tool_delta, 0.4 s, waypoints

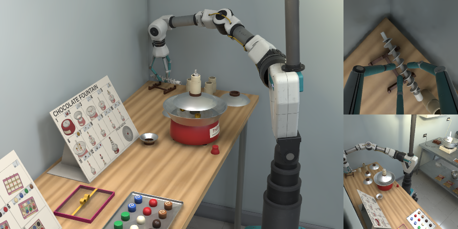R -38 1026 2691, 11 98 16, 99 -9 -12, 30, tips 0 -21 198, 21 12 200, -18 8 198. Base. Camera 1078, 0 42 91, 100 0 0

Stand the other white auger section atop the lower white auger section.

R508504449500500500485t500504499i489493497m507499498 B500500500
